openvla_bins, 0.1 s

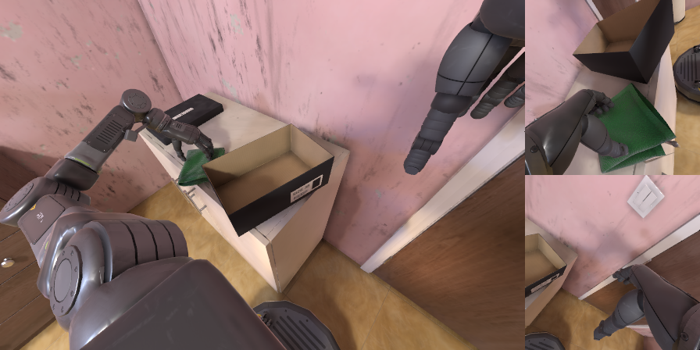R 181 -48 199, 11 64 76, 68 -60 42, 96, tips 15 -12 123, 21 106 124, 4 106 125, -13 107 122, -28 104 102. L -229 -61 657, 11 64 76, -99 7 8, 77, tips 14 -1 125, 21 -93 125, 4 -92 125, -13 -93 122, -27 -94 107. Camera 483, -11 -64 -76

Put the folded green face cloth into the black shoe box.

128 128 128 128 128 128 255 128 128 128 128 128 128 128 128 128 128 128 128 128 128 128 129 129 129 128 128 128 204 128 128 128 128 128 128 128 128 128 128 128 128 128 128 128
